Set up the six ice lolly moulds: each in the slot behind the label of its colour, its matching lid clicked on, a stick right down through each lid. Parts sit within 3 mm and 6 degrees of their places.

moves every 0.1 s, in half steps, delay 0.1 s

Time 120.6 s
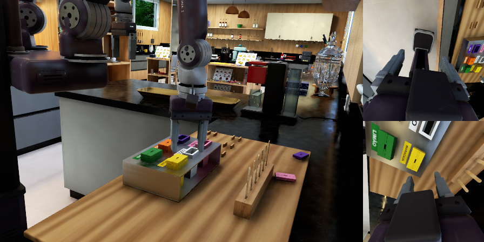C515 R508565414500600501598500518056e490441422 L443521541500600500573500432094e394417524

R511508387
R513512386498496500500
R513514386498494500500
R513514386498494499500
R513516388498494499500
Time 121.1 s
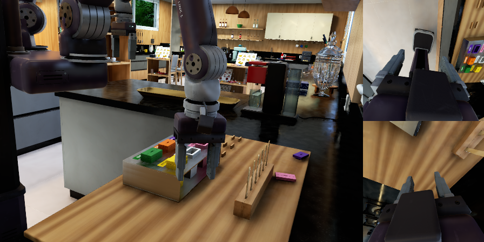C515 R512569383500600502598500522056e486451404 L443521541500600500573500432094e393417524

R513520388496494499500
R513524388496496499500
R514528390498496499500
R512532394498496499500
R512542401498496499500
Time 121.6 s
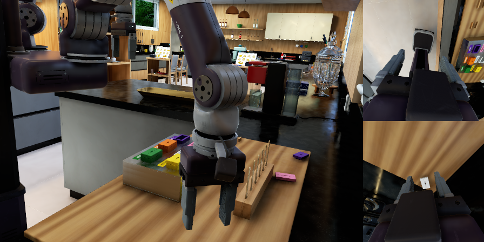C515 R516576353500600501596500526056e484469390 L443521541500600500573500432094e393417524

R513552413498496499500
R506552447
R502544481498498499500
R501526498
hold
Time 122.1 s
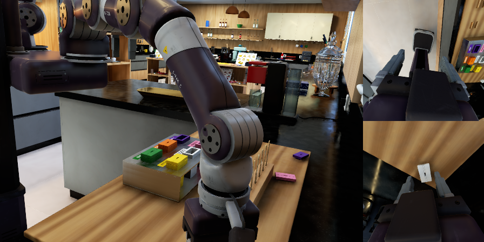C515 R517587340500600501596500529056e483490386 L443520541500600500573500432094e393417524

hold
hold
hold
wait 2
R499498504
hold
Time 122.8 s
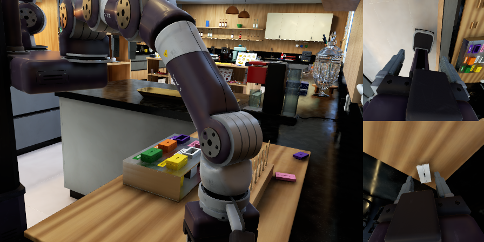C515 R517588341500600500596500529056e483490386 L443521541500600500573500432094e393417524

hold
hold
R502512500
R506526499500498500500
R504530499
R500528500
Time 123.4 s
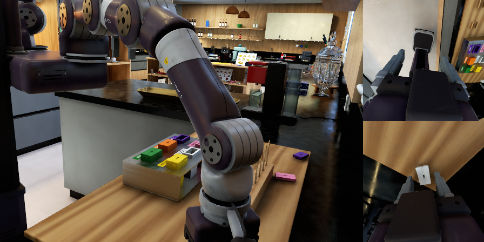C515 R519592340500600501596500530056e483497386 L443521541500600500573500432094e393417524

R499516502
hold
hold
hold
R499498502500500500466
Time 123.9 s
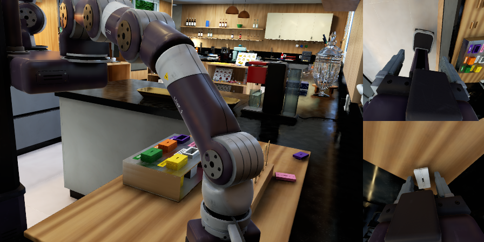C515 R519594340500600501596500530056e483499386 L443521541500600500573500432094e393417524

hold
hold
hold
R497494503
R497476505498502500500
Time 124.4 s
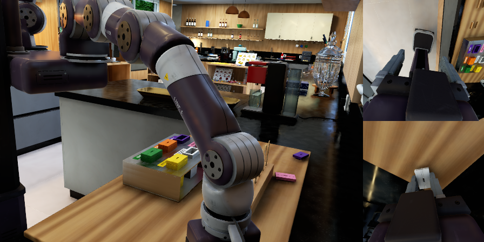C515 R519595340500600501596500530033e483499386 L443521541500600500573501432094e393417524

R497458513498506500500
R496442544500510500500
R495436575502514500500
R492438598502518501500
R492448607502522501500
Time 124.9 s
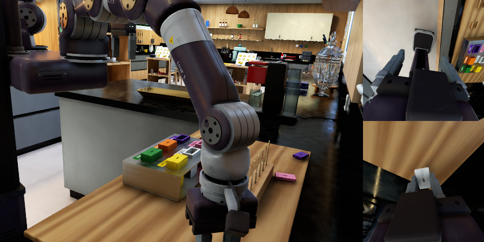C515 R518582351501600499598499521033e485473391 L443521541499600500573501432094e393417524

R493458610502522501500
R493466612502522501500
R492470615502524501500
R492472615502526501500e520444553 Le500502500
R492476615502526501500
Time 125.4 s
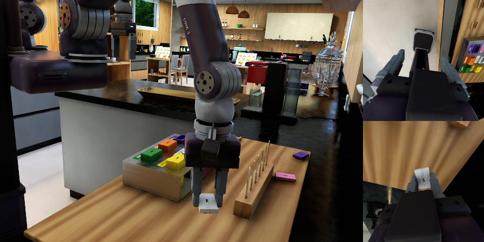C515 R516573381500600499600500499033e489453405 L443521541499600500573501432094e393417524

R492478615502526501500
R492480615502524500500
R492482615502524500500
R490484615502524501500
R492486615502524501500
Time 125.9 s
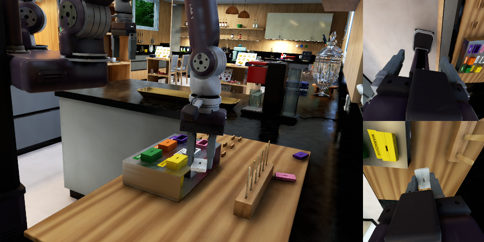C515 R514567411500600499597499476033e493444424 L443521541499600500573501432094e393417524

R492490615502522501500
R492494615502522500500
R491500611500520500500
R492506600500516500500
R495518569502510500500
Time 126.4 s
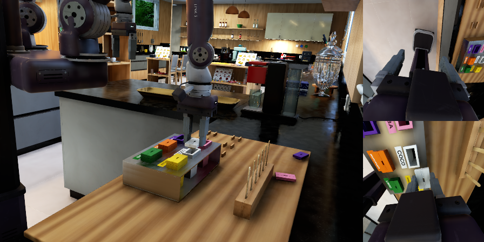C515 R512566441500600499590499457033e496441445 L443521541499600500573501432094e393417524

R495528532502506501500
R498522509
hold
hold
hold
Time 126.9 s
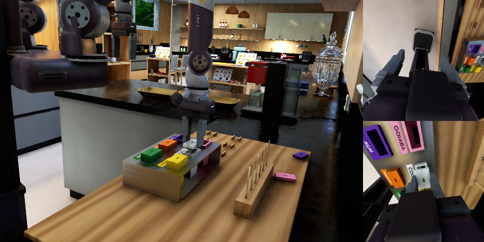C515 R512571448499600500588501453033e499445448 L443521541499600500573501432094e393417524

hold
hold
hold
hold
hold
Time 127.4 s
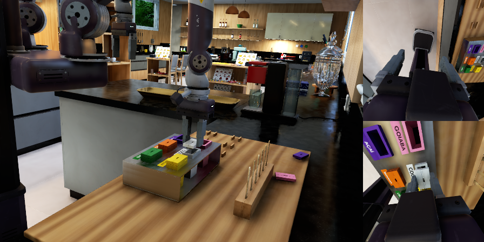C515 R512571448499600500588501453033e499445448 L443521541499600500573500432094e393417524

hold
R494498499
hold
hold
hold
R497506503 Le493510497
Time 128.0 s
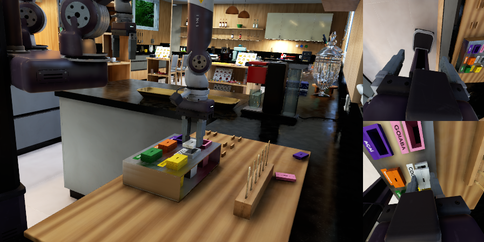C515 R512571448499600500588501453033e499445448 L443521541499600500573500432094e393417524

R493514506
R493514504500498498500
R496514501
R498516500
R498518500
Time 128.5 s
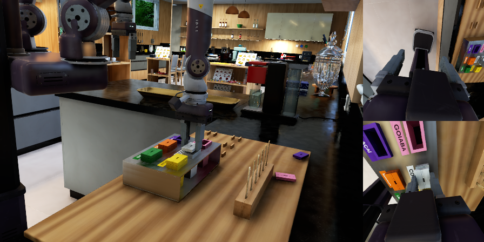C515 R511575449500600500589500454033e500449449 L443521541500600500573500432094e393418524

R498522500
R496524499
hold
hold
R494506499
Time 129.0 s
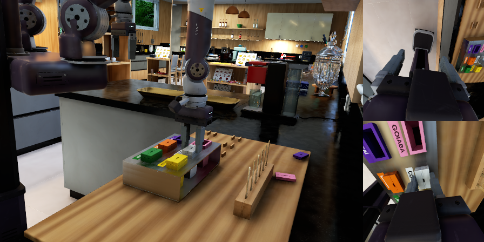C515 R512576449501600500589499454033e501450449 L443521541500600500573500432094e393418524

R494496499
R494488499
R494484499
R494486499
hold
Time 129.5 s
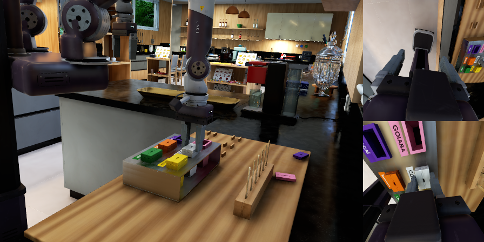C515 R512574449500600500589500454033e500448449 L444521541499600500573501432094e392418524

hold
hold
R496506499
R496514499
R496512499
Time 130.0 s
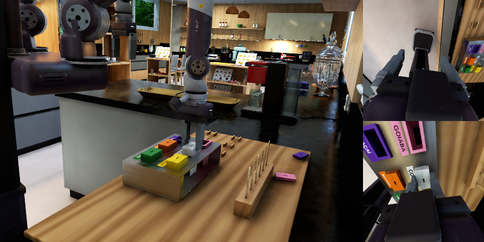C515 R512576449501600500589499454033e500449449 L443521541499600500573500432094e392418524

R494504499
hold
hold
R494500499500500502523
hold
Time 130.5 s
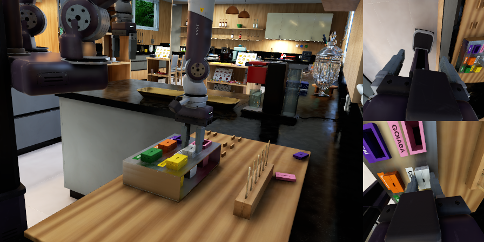C515 R512576449501600500589499454034e501450449 L443521541499600500573500432094e392418524

hold
hold
R498490500
R498474500
R498466500
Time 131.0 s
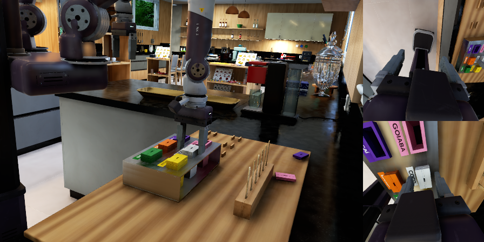C515 R511575449500600500589500454056e500448449 L443521541499600500573501432094e392418524

R498464500
R498474499
R496488499
R498496500
hold
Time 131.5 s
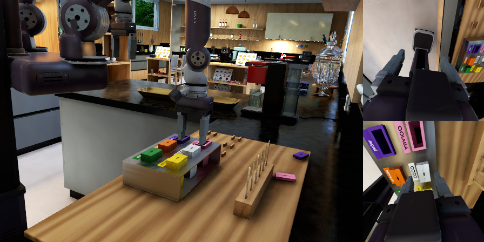C515 R511569449500600500589500454056e497443449 L443521541499600500573500432094e393418524

R498498500
B502500500
B509501501
B518503503
B528505505
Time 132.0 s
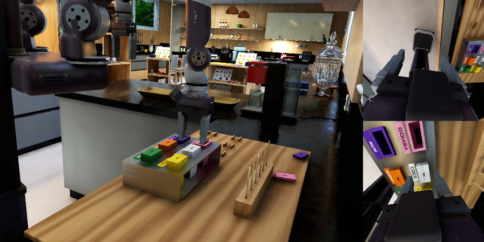C515 R512569450500600501589500454056e499443452 L444520542500600501573501432094e394418527

B537507506
B546508507
B552509508
B557510509
B561510510
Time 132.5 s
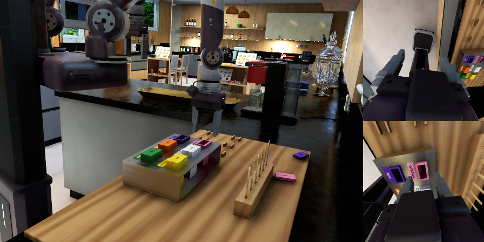C515 R528569478500600500590500457056e513443477 L457521568500600500575500434094e407418549

B563510510
B563511510
B562511510
B560511510
B556510509
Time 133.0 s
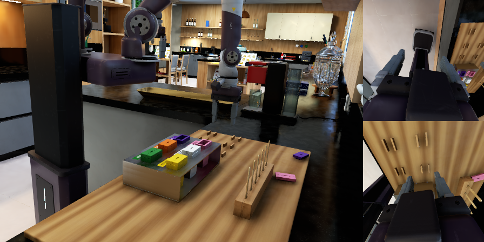C515 R546569512500600500592500461056e531443510 L472521599499600500578500437094e422418578

B551509508
B544507507
B536506506
B527504504
B517503502
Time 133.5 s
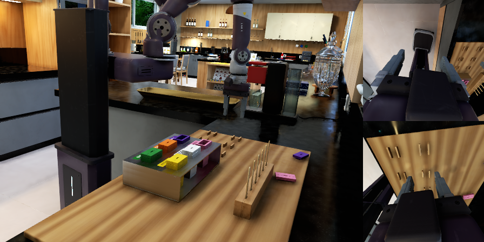C515 R557569533500600500593500463056e543443532 L481521619499600500579500439094e432418597

B507501501
hold
hold
hold
hold
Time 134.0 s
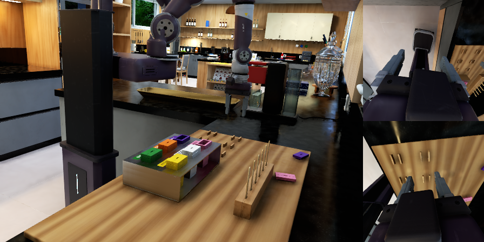C515 R558569535500600500593500463056e544443534 L481520620500600500579501439094e433418599

hold
hold
hold
hold
R511498487500502500500
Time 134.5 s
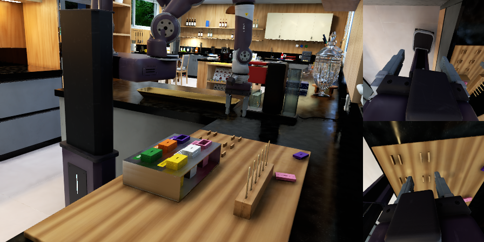C515 R558569536500600500593500463056e544443534 L482521621499600500579500439094e433418599

R530500479500506500500
R552502465500510500500
R569502453500516500500
R578504445500518500500
R583506442500520498500
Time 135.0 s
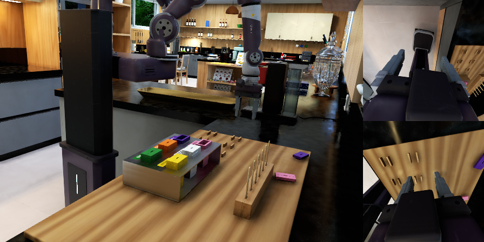C515 R572569527499600501589501454056e548448526 L482521621500600500579500439094e433418599

R583506440500522498500
R583508440498522499500
R583512442498522499500
R583516444500522498500
R581522444500522498500
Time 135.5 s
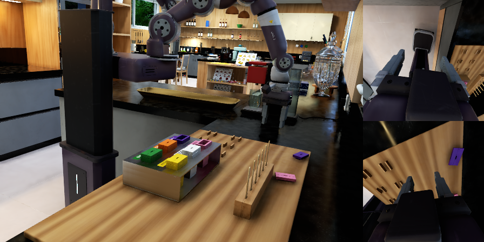C515 R595572512499600501578501438056e555461517 L482521621500600500579500439094e433418599

R580530445498522499500
R571542451498520499500
R556552460499516496500
R532550478499510496500
R508540492
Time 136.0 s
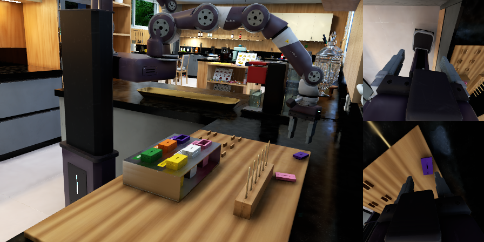C515 R613583499499600501566501425056e560485511 L482521621500600500579500439094e433418599

R498522499
R496506501
hold
hold
hold
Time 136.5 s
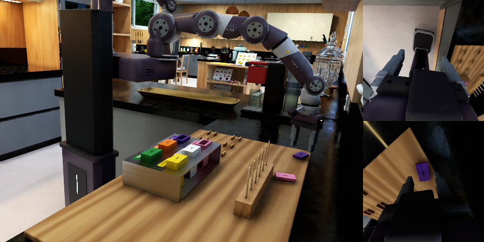C515 R614587499500600500566500425056e560488511 L481521621500600500579500439094e433418599

R500512502
R501526504
R499532504
R499526502
R498516500
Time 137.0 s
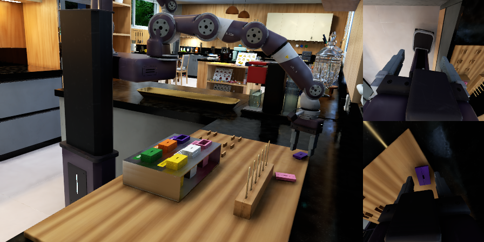C515 R615594499500600500566500425056e560495511 L482521621499600500579500439094e433418599

hold
hold
hold
R496496501500500500466
hold
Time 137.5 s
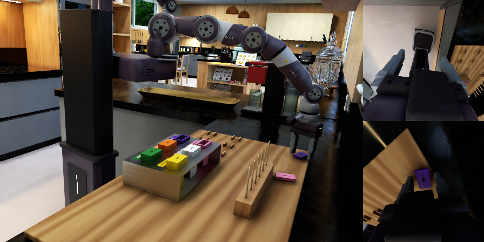C515 R615595499500600500566500425047e560496511 L482521621499600500579500439094e433418599

hold
hold
R496488499
R491470498
R476452495500498500500
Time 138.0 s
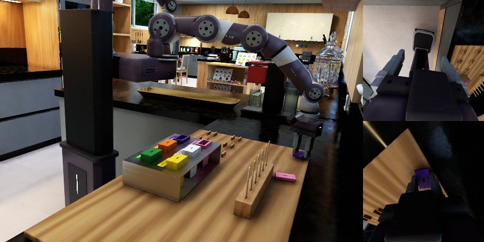C515 R614592499500600500566500425033e560492511 L482521621499600500579501439094e433418599

R446440490500494500500
R419438486500492500500
R404446485500492502500
R397454483501490504500
R393462482501490504500
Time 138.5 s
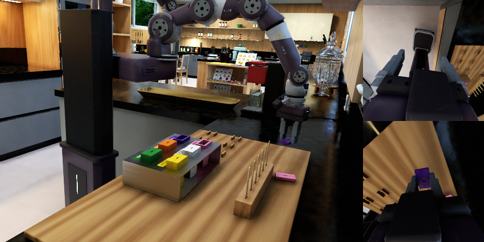C515 R594578495501600500571499430033e554465507 L481521621499600500579501439094e433418599

R393468482500490502500
R393472482500490502500
R393474482500488502500
R391476482500488502500
R389478483500488502500
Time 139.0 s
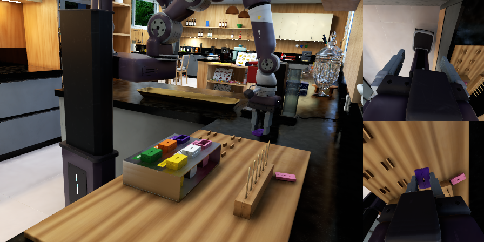C515 R564571489501600500578499438033e542450501 L481521621499600500579501439094e433418599

R391482482500490502500
R391484482500490502500
R393484482499488502500e455474463 Le500502500
R391486482499488502500e450476460
R391488482500490502500e441484460
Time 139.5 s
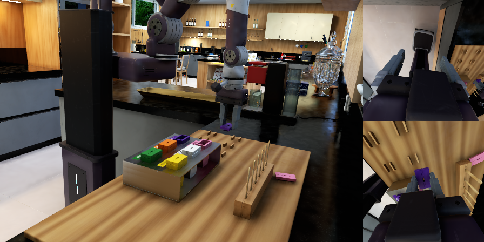C515 R535567484500600500584500446033e528441492 L481521621499600500579501439094e433419599

R391490482502490500500e433488458
R395490481502490500500e425490460
R398494478500492502500e423496460
R401502480499492502500
R423514487499494502500
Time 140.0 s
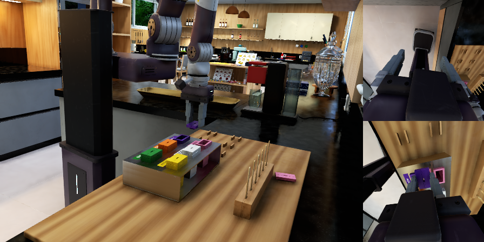C515 R509567479501600501588500452033e508440479 L481520621499600500579500439094e433419599

R460526495499496502500
R487526499
hold
R498502500
hold
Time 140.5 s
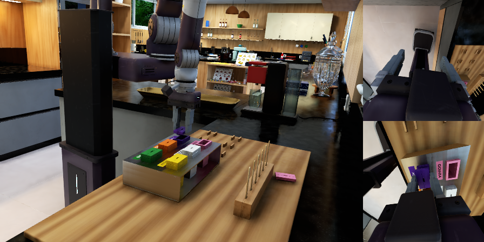C515 R504571478500600500589500454033e505445475 L482521621499600500579501439094e433419599

hold
hold
hold
hold
hold
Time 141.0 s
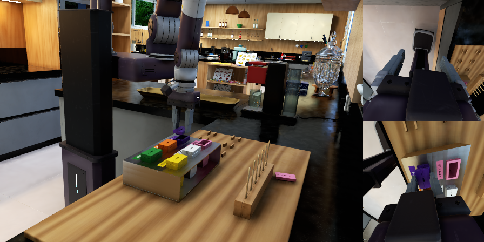C515 R504571478500600500589500454033e505445475 L481521621500600500579501439094e433419599

R500498502
R501498504
hold
hold
hold
R500508500
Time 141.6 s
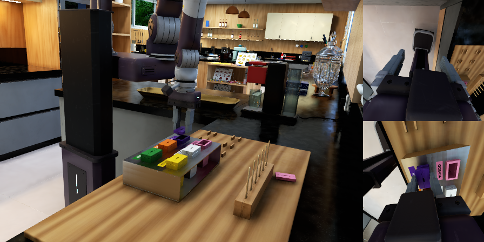C515 R504571478500600500589500454033e505445475 L481521621500600500579500439094e433419599

R500516498
R500518498
R498518500500502498500
R499518502
R499516504500500500500
